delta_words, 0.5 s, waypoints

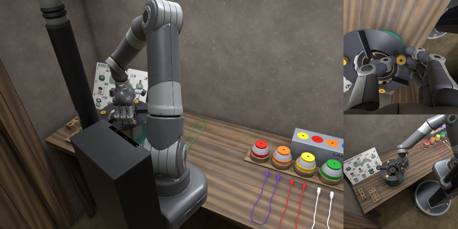R -261 732 1012, 0 100 -1, -16 -1 -99, 24, tips 0 -24 176, 30 20 178, 0 23 179, -30 19 178. Base. Camera 1764, -5 58 81, 100 8 0

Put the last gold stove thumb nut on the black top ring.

R down 12 tipaway 0 close 15t500504499i500500500m500495498r500500500 B500500500
